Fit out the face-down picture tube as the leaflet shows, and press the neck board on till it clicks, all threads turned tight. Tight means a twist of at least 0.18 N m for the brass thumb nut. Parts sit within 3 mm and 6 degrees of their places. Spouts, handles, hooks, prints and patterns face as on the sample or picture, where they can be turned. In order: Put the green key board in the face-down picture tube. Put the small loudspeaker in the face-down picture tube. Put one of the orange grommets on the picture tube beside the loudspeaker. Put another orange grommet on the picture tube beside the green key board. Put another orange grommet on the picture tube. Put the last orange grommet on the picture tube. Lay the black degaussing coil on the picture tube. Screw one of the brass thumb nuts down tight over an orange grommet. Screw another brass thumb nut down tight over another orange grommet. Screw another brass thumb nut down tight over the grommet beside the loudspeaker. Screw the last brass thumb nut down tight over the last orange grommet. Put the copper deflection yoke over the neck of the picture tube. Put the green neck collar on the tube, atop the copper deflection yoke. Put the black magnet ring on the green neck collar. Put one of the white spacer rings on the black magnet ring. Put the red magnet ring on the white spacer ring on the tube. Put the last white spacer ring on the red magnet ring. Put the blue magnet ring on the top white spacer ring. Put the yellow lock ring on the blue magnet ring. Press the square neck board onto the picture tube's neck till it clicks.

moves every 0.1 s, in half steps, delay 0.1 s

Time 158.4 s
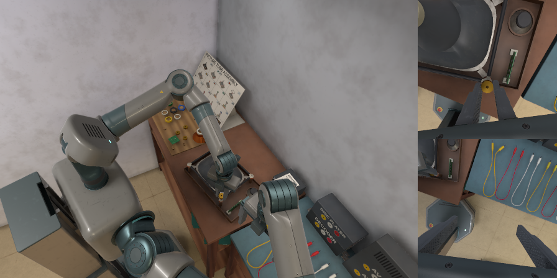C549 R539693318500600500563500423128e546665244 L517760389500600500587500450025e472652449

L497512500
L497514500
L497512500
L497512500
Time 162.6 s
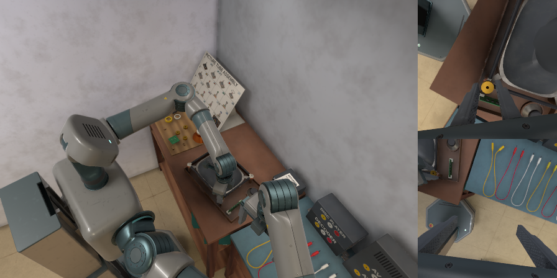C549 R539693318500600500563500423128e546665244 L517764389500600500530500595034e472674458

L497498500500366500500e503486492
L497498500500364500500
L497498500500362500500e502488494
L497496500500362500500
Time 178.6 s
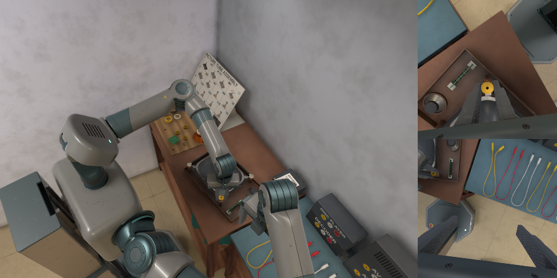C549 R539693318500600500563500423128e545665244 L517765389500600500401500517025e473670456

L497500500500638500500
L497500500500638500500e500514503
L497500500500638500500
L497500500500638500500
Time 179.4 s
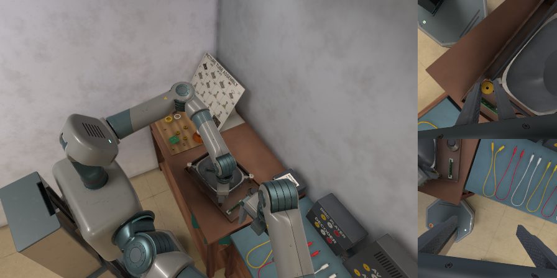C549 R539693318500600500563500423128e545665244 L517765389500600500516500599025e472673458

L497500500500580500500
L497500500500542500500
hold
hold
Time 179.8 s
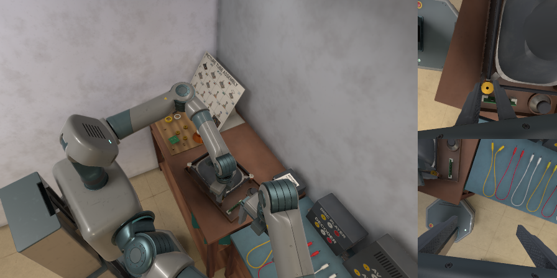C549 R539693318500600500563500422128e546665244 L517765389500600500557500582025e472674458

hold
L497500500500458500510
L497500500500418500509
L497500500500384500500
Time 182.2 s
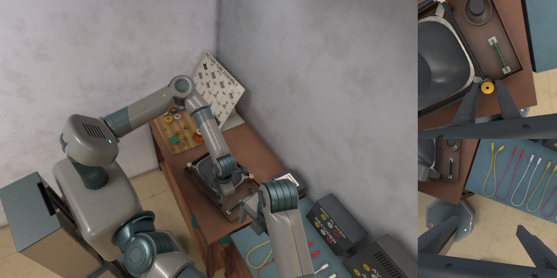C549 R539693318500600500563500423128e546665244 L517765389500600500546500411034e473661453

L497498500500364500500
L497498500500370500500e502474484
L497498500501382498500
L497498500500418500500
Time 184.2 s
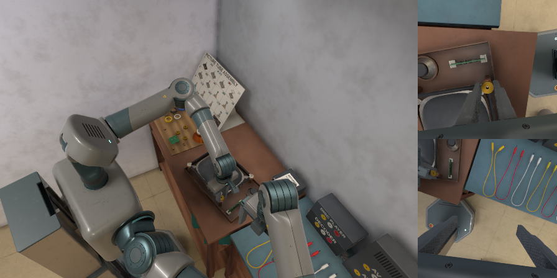C549 R539693318500600500563500422128e546665244 L517765389500600500410500456026e473668456

L497500500499638502500
L497500500500638500500e500514503
L497500500500638500500
L497500500500638500500
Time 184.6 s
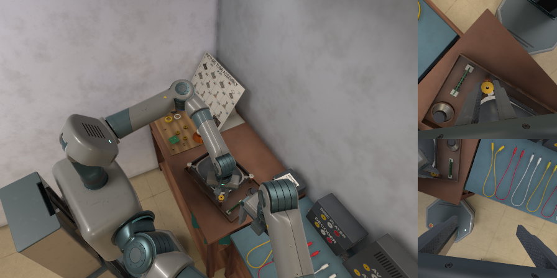C549 R539693318500600500563500423128e546665244 L517765389500600500404501527026e473670457

L497500500500638500500e502516501
L497500500500638500500
L497500500500638500500
L497500500500638500500e502514501
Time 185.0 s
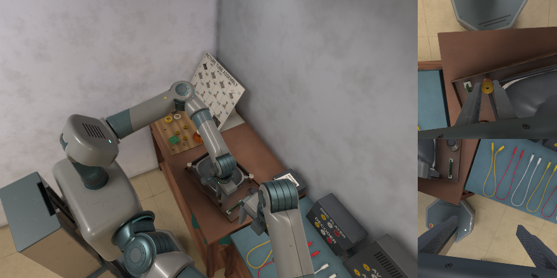C549 R539693318500600500563500423128e546665244 L517765389500600500455501589026e472672457

L497500500500636500500
L497500500500630500500
L497500500500618500500e504506495
L497500500500582500500
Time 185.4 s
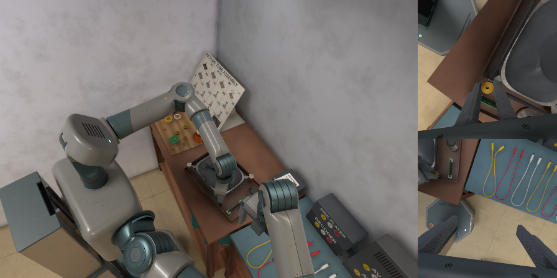C549 R539693318500600500563500423128e545665244 L517765389500600500534500594026e472674458

hold
hold
hold
hold
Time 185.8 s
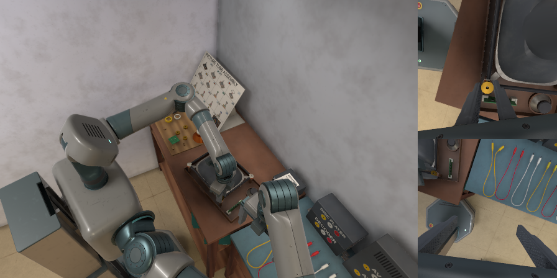C549 R539693318500600500563500423128e545665244 L517765389500600500557500582026e472674458

L497500500500460500510
L497500500500420500508
L497500500500384500500
L497498500500370500500e503490492
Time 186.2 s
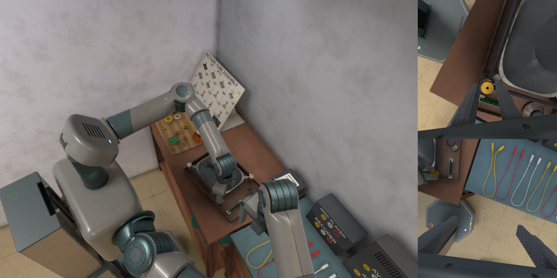C549 R539693318500600500563500423128e546665244 L517765389499600500532500595034e472674458

L497496500500364500500
L498496499501364498500
L498498499500364500500
L497498500500362500500e504488491
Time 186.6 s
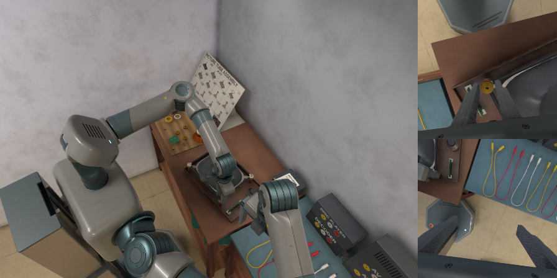C549 R539693318500600500563500423128e546665244 L517765389500600500445500583034e472672457

L497498500500362500500
L497498500500362500500
L497498500500362500500
L497498500500362500500e503488492
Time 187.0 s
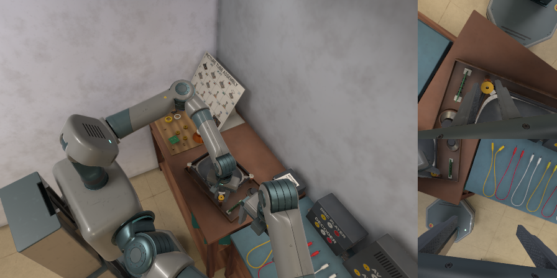C549 R539693318500600500563500423128e546665244 L517765389500600500403500525034e472670457

L497498500500362500500
L498498499500362500500
L497498500500362500500e504484488
L497498500500362500500
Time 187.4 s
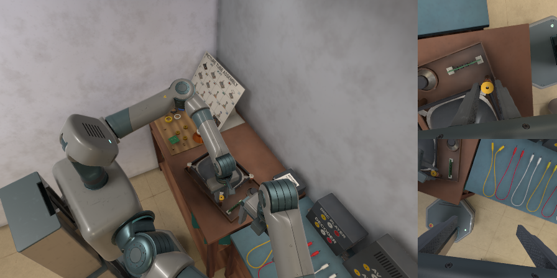C549 R539693318500600500563500423128e545665244 L517765389500600500423500436034e473668456

L497498500500362500500
L497498500500362500500e504482488
L499498502500362500500
L497498500500362500500
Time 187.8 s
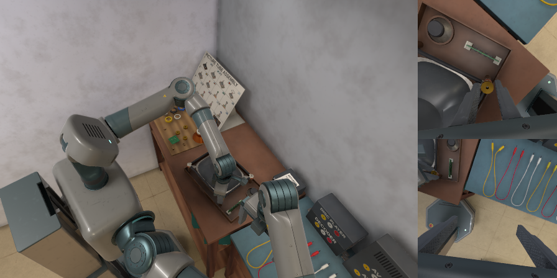C549 R539693318500600500563500423128e546665244 L517765389500600500495500400034e473664454

L497498500500362500500e503484490
L497498500500362500500
L497498500500364500500e502478487
L497498500498364499500
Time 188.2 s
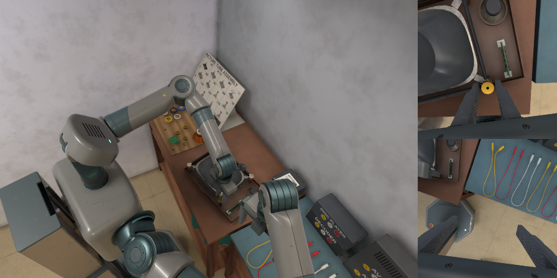C549 R539693318500600500563500423128e546665244 L517765389500600501563500422034e473661452

L497498500500370500500e502474484
L497498500500382500500
L498498499500420500500
L497498500500462500485
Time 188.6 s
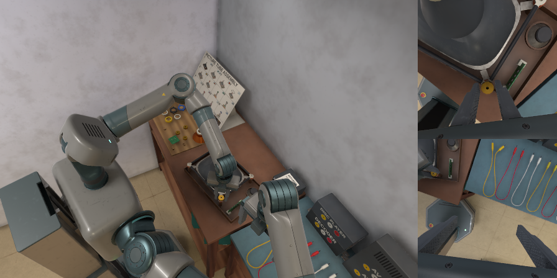C549 R539693318500600500563500423128e546665244 L517765389499600500599501487034e474657450

L497498500498506499500
L497498500498540499500
L497498500500580500500e500520510
L497498500501610498500
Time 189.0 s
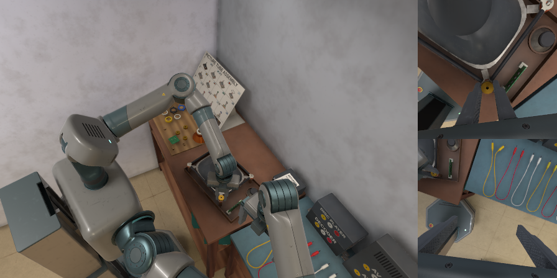C549 R539693318500600500563500423128e546665244 L517765389500600500597500476025e473658451

L497498500501630498500e501522508
L497498500500636500490
L497498500500640500500
L497498500500642500500e500526510
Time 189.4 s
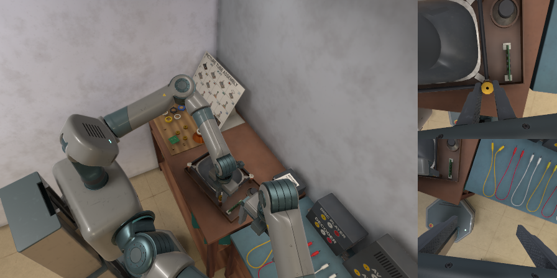C549 R539693318500600500563500423128e546665244 L517765389500600500561500420024e473660452

L496498499500644500500
L496498499500644500500
L496500499500646500500e500526510
L497500500500648500490
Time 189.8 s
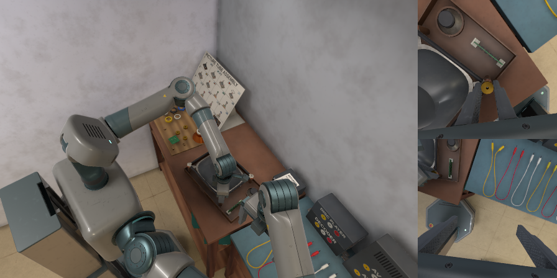C549 R539693318500600500563500423128e546665244 L517765389500600500484500401026e473664454

L497500500500648500490e501518506
L497500500500646500490
L497500500500642500490
L497500500500644500490e500516503
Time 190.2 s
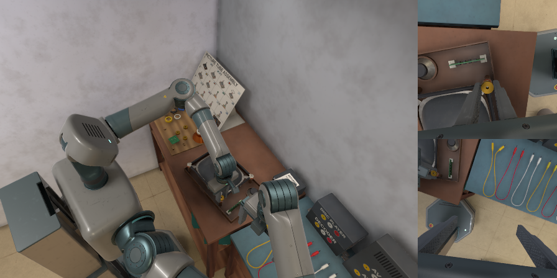C549 R539693318500600500563500423128e545665244 L517765389500600500415500447027e473668456

L497500500500644500490
L497500500500640500490
L498500499500616500500
L498500499498594499500e502512501
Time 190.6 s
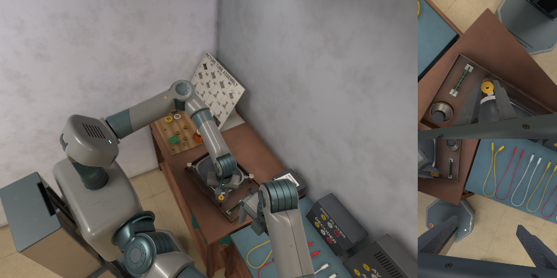C549 R539693318500600500563500423128e546665244 L517765389500600500403500525026e473670457

L497500500498580499500
L497500500498576499500
L497498500500570500500
L497498500500558500500
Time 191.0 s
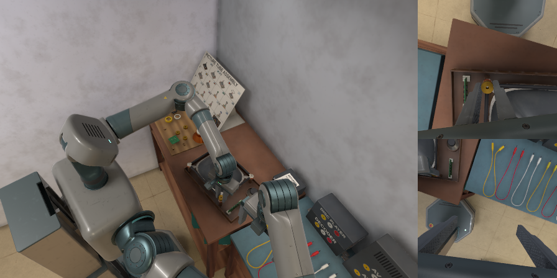C549 R539693318500600500563500423128e545665244 L517765389500600499428500570025e472672457

L496498499500542500500
L496498499501526498500
hold
hold
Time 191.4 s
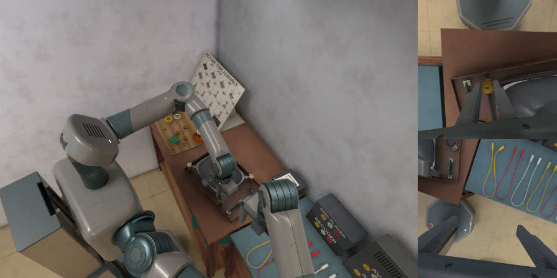C549 R539693318500600500563500422128e545665244 L517765389500600500440500580025e472673458

hold
L497498500500506500510
hold
hold
hold
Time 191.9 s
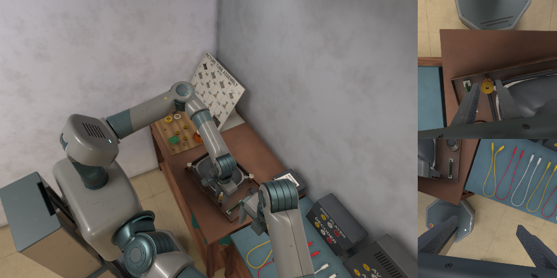C549 R539693318500600500563500423128e545665244 L517765389500600500441500581035e473673457

hold
hold
L497482500
L493464502e496472499
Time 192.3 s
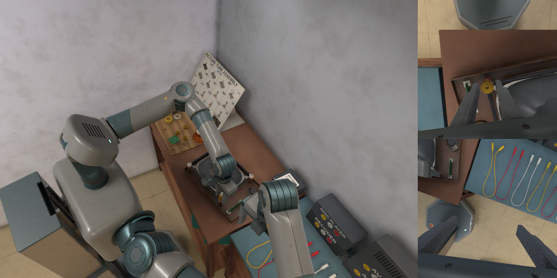C549 R539693318500600500563500423128e545665244 L517765389500600500442500582035e473673457

L485440516500492500500
L473426532500482500500
L464428545500468500500
L460440550500460500500
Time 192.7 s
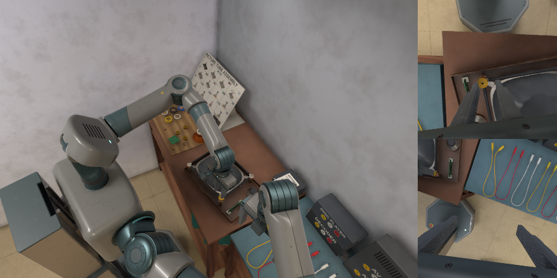C549 R539693318500600500563500423128e546665244 L514755392500600500437500578035e470666460

L463456550500456500500
L465468546499454502500
L468474543499452502500e463476532
L469478542499452502500e463474530
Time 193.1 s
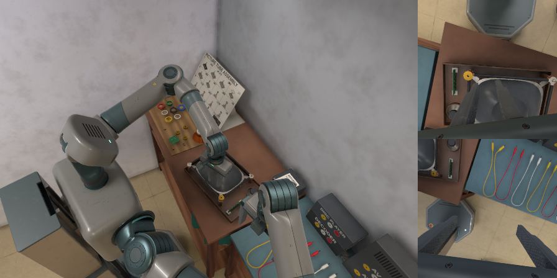C549 R539693318500600500563500422128e545665244 L508747402500600499417500555035e460659469

L470480543502454501500
L469482544502454501500
L469484544500454500500
L469486544500454500500
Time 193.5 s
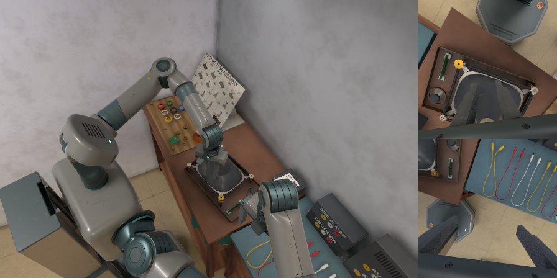C549 R539693318500600500563500422128e545665244 L503744408500600500406500533035e455655473

L468488546500454500500
L470490547500454500500
L470492547500454500500
L472494547500454500500e458486526
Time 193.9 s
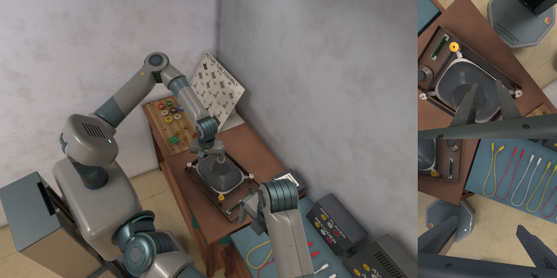C549 R539693318500600500563500423128e545665244 L498743416500600500400500505035e447653479

L471494548500454500500
L471496548502454501500
L470498547502452501500
L471500548500452500500
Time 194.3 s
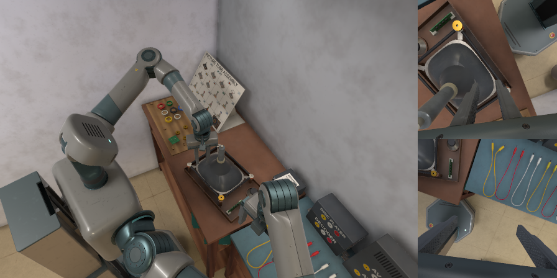C549 R539693318500600500563500423128e545665244 L494742425500600500403500477035e439651484

L471502548500454500500
L473502550500454500500
L474504548500454500500e458498519
L474504548500454500500
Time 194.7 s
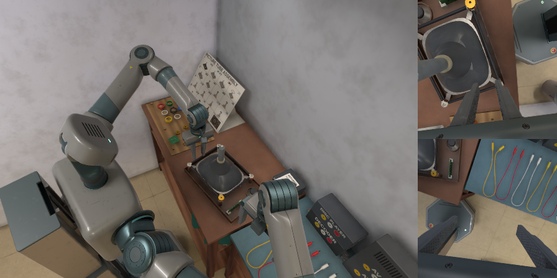C549 R539693318500600500563500422128e545665244 L489743434500600500415500447035e428651490

L474506548500454500500
L474508548500454500500
L474510548500454500500
L476512549502454501500
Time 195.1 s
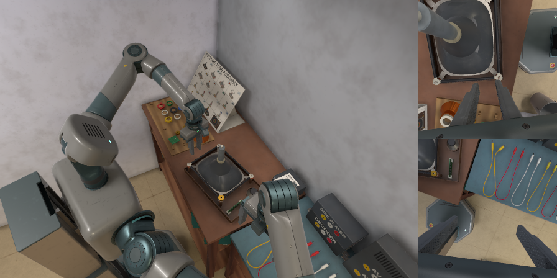C549 R539693318500600500563500422128e545665244 L485744443500600499433500426035e421651493

L476512549502454501500e464504515
L477512548500454500500e466504512
L477514548500454500500
L477516548500454500500
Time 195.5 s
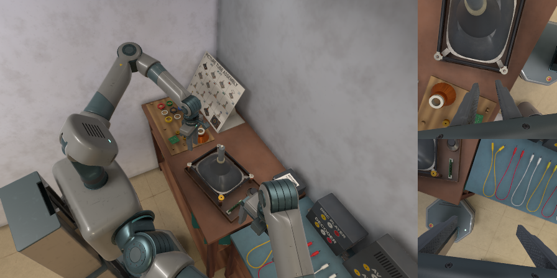C549 R539693318500600500563500423128e545665244 L482746450500600500453500412035e415652495

L477518548500454500500
L477518548500454500500
L480518547500452500500
L480518547500452500500
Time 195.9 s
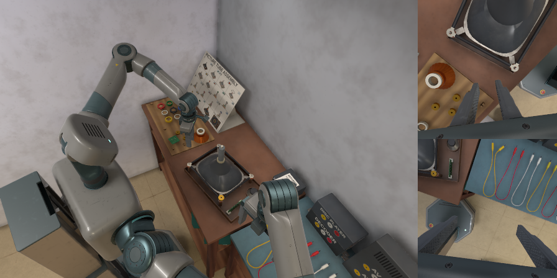C549 R539693318500600500563500423128e545665244 L478750459500600500480500402035e409654498

L481520546500454500500e474510508
L481524546502454501500
L481524546503454500500
L481524546501454498500
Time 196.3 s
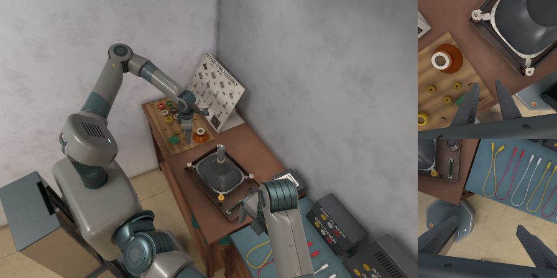C549 R539693318500600500563500423128e545665244 L475753467500600500509500400035e403656500

L482526544501454498500
L483526542500454500500
L483528542500454500500
L485530544500454500500e486516505
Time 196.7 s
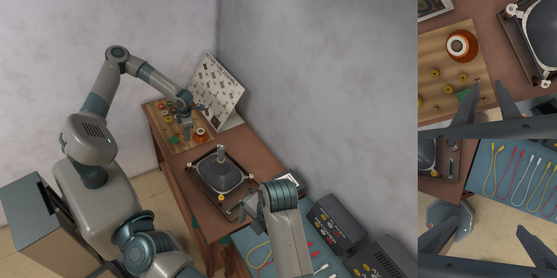C549 R539693318500600500563500423128e545665244 L472758474500600500536500407035e398659501

L484534545500454500500
L483540550500454500500e484534508
L483550557500456500500e475556514
L481560558501462498500
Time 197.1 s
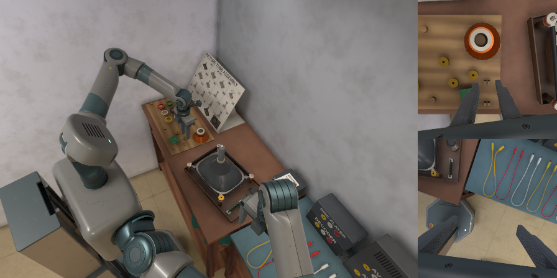C549 R539693318500600500563500423128e545665244 L470766484500600500563500423035e393666503

L486558549501474498500
L490546533
L494526515
L496510505502498501500
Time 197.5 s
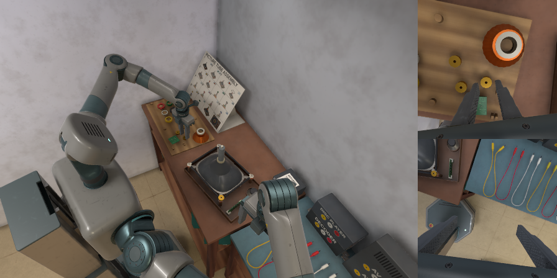C549 R539693318500600500563500423128e545665244 L468775491500600500572500430035e391672505

hold
hold
hold
L499508502
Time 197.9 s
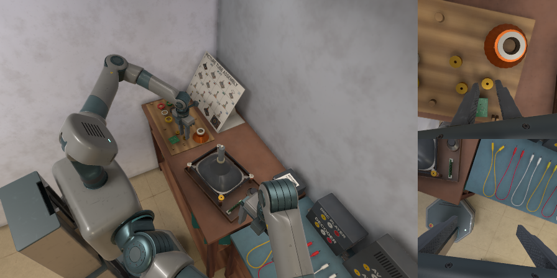C549 R539693318500600500563500423128e545665244 L468775491500600500572500431035e391672505

L499518502
L499524502
L499524502
hold
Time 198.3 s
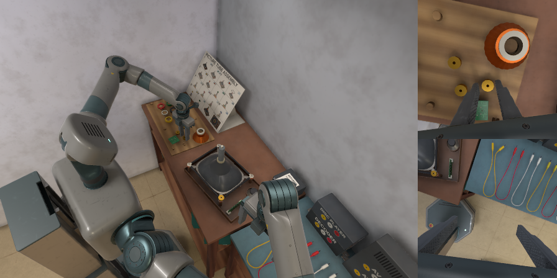C549 R539693318500600500563500423128e545665244 L468778491499600500572501431035e392674505

hold
L498500499
L498500499501500498483
hold
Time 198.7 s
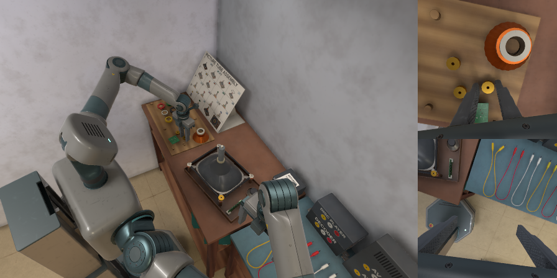C549 R539693318500600500563500423128e545665244 L468780491500600500572500431035e393675505

hold
hold
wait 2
L498484499500500500490
L501468498
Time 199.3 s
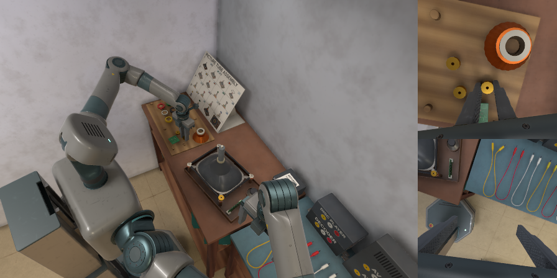C549 R539693318500600500563500423128e545665244 L468780491500600501572500431025e392675505

L512444494500494500500e505470496
L524428488500484500500e518460493
L544424478500472500500e537458490
L560430470499462502500e557462487
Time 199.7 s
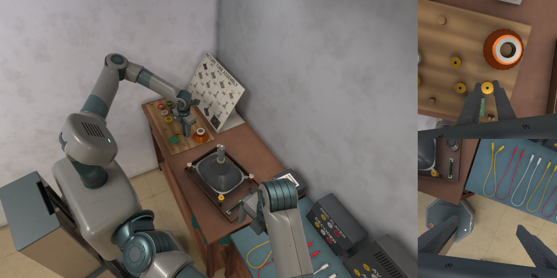C549 R538693318500600500563500422128e545665244 L472769490500600501578500437025e394669504

L573442462499456502500e575466483
L582450461500454500500
L584458458501454498500
L587464457500454497500
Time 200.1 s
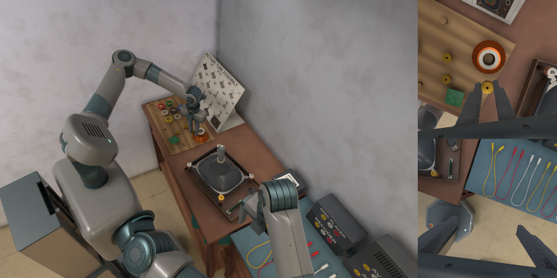C549 R539693318500600500563500423128e545665244 L485760483499600500592501460025e408663501

L588468456500454497500
L589476454498452499500e594484465
L591482455500452500500
L591488455501454498500
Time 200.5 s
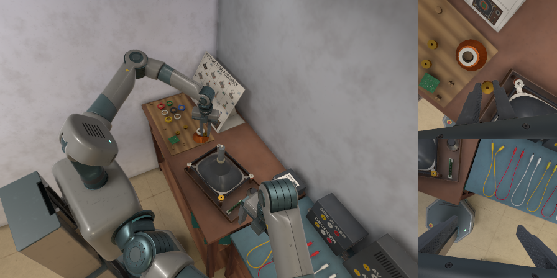C549 R539693318500600500563500423128e545665244 L501755476499600500599501488025e423660495

L584504458501462498500
L573518462500472497500
L548530476500484497500
L523530490
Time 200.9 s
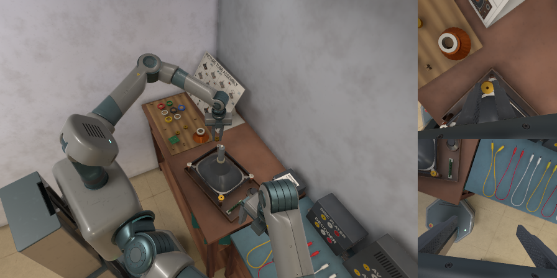C549 R539693318500600500563500422128e545665244 L514757469499600500600501507025e434661490

L504520498
hold
L497500500500500500500
hold
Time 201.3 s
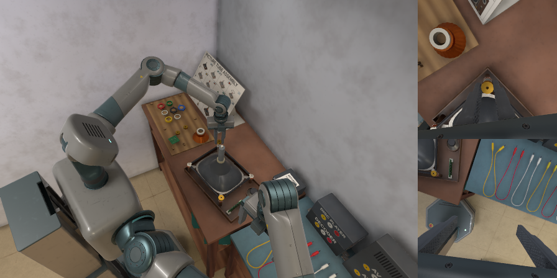C549 R539693318500600500563500423128e545665244 L516760469500600500600500508025e438664489

hold
L497504500
L497508500
L497512500
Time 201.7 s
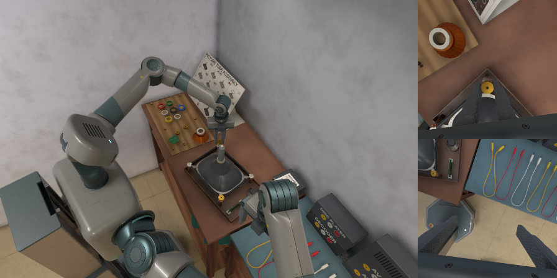C549 R539693318500600500563500422128e545665244 L516761469500600500600500508025e438665489

L497514500
L497514500e511506496
L497512500
L497508500
